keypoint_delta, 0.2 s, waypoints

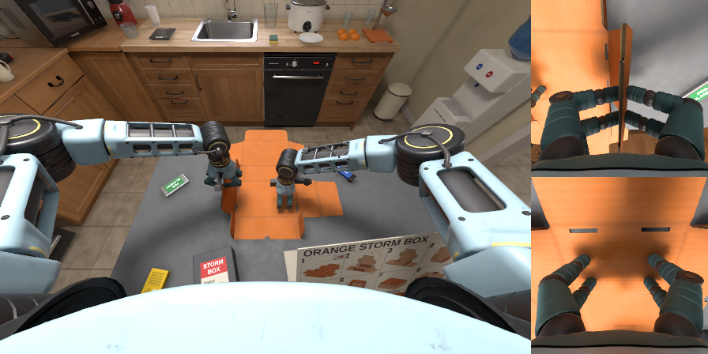R 71 645 322, 0 100 0, 0 0 -100, 75, tips 19 -46 131, 19 45 131, -19 44 131, -19 -43 131. L -138 543 320, -5 100 0, -100 -5 -2, 0, tips 19 13 107, 19 -2 106, -19 -2 106, -19 12 107. Base. Head 0 57. Camera 662, 0 84 54, 100 0 0

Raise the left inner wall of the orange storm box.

R501509500501499504501499494t500498500i500503500m500502500r500497500 L525499502481496500480499500t500498499i500505496m500505496r500493496 B500500500
